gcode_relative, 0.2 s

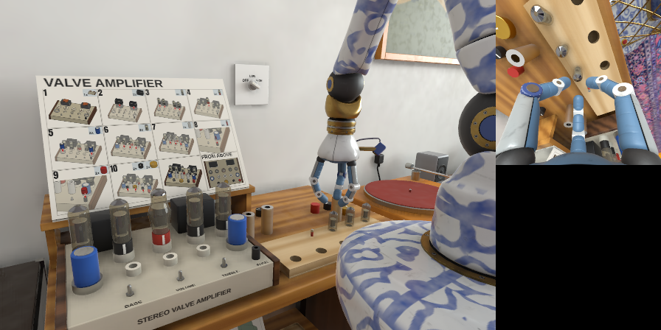R 405 -53 903, 0 1 -100, -51 86 0, 29, tips 0 -22 147, 19 11 146, -19 11 146. Base. Camera -84 456 1151, 84 -48 -25, -49 -87 1

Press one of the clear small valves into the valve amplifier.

G91 G1 X-0.3 Y-2.0 Z-7.4 A0.0 B0.0 C0.0 S28.9
